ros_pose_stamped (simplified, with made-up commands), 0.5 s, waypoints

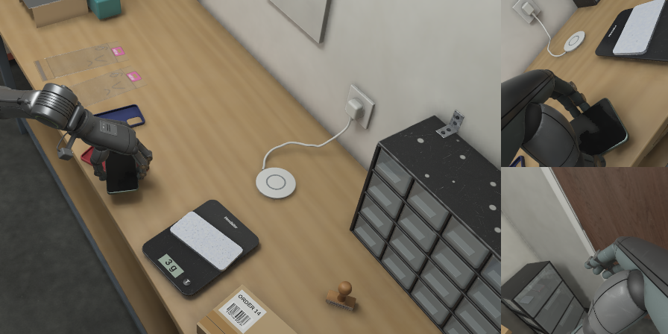R 619 -577 223, 58 68 -45, 79 -61 9, 114, tips 18 -13 147, 25 124 148, 5 125 149, -15 125 145, -33 123 122. L 470 455 59, -2 4 -100, -93 -37 0, 67, tips 18 -13 148, 28 -98 149, 7 -98 149, -12 -51 67, -26 -50 61. Camera 861 -404 1123, -7 66 -74, 98 17 7
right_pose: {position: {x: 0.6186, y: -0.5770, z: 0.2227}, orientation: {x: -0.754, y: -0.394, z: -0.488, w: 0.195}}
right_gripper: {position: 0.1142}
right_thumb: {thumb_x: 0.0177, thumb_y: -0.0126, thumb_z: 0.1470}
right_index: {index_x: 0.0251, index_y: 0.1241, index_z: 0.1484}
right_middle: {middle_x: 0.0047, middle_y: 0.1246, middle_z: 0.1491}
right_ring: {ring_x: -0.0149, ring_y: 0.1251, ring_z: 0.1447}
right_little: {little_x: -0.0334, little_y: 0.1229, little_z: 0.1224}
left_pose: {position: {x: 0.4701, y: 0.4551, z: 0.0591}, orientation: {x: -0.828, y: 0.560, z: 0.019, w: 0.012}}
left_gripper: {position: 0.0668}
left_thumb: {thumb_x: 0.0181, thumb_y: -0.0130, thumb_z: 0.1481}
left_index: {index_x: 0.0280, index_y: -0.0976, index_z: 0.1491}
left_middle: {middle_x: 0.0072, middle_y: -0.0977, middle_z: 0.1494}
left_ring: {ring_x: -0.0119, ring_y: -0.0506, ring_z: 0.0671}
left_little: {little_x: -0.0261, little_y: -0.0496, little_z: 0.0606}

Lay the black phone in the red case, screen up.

right_pose: {position: {x: 0.6185, y: -0.5774, z: 0.2226}, orientation: {x: -0.754, y: -0.395, z: -0.488, w: 0.195}}
left_pose: {position: {x: 0.4589, y: 0.4855, z: 0.0570}, orientation: {x: -0.926, y: 0.376, z: 0.024, w: 0.010}}
left_gripper: {position: 0.0521}
left_thumb: {thumb_x: 0.0199, thumb_y: -0.0441, thumb_z: 0.1430}
left_index: {index_x: 0.0269, index_y: -0.0812, index_z: 0.1475}
left_middle: {middle_x: 0.0071, middle_y: -0.0832, middle_z: 0.1462}
left_ring: {ring_x: -0.0121, ring_y: -0.0509, ring_z: 0.0670}
left_little: {little_x: -0.0257, little_y: -0.0497, little_z: 0.0605}
